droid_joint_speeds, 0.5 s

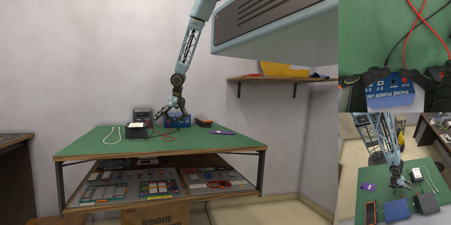R joints 5 59 9 95 -57 13 -12, 835 4 898, 31 -6 -95, 42 91 8, 20, tips 0 -22 158, 30 124 157, 0 21 160, -30 124 157. Torso joints 695. Camera -81 423 1076, 92 -38 -12, -38 -92 1

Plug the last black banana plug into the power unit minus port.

[-0.05, 0.02, -0.12, 0.03, -0.01, -0.09, 0.09, 0.87, 0.000, 0.000, 0.000, 0.000, 0.000, 0.000, 0.000, 0.000, 0.000, 0.000, 0.000, 0.000, 0.000]
